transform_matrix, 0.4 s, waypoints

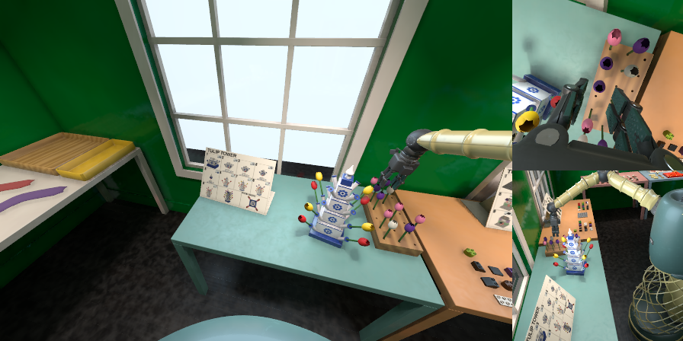R 900 -400 239, 8 5 -100, 3 -100 -5, 44. Base. Camera 134 23 792, 76 21 -61, 27 -96 0
matrix: 0.996 0.034 0.084 0.900 0.030 -0.998 0.052 -0.400 0.086 -0.049 -0.995 0.239; gripper: 0.044
base: 0.000 0.000 0.000

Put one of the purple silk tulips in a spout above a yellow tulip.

matrix: 0.993 0.035 0.115 0.902 0.034 -0.999 0.007 -0.401 0.115 -0.003 -0.993 0.144
